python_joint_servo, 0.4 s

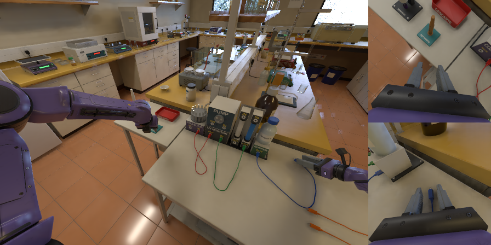R joints 69 59 91 47 145 56 -105, 674 -467 835, 67 54 -50, 63 -78 0, 36. L joints 141 34 20 101 -68 -46 -103, 610 314 935, 46 14 -88, 29 -96 0, 36. Torso joints 696. Base. Camera 134 20 1423, 75 18 -64, 24 -97 0
right.servo_j([1.206, 1.030, 1.592, 0.814, 2.536, 0.980, -1.826])
right.gripper.move(0.036)
left.servo_j([2.462, 0.594, 0.354, 1.755, -1.183, -0.805, -1.789])
left.gripper.move(0.036)
torso.move(0.696)
base.move(0.000, 0.000, 0.000)

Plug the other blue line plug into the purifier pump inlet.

right.servo_j([1.160, 0.991, 1.630, 0.762, 2.540, 0.985, -1.856])
left.servo_j([2.462, 0.595, 0.355, 1.754, -1.182, -0.805, -1.790])
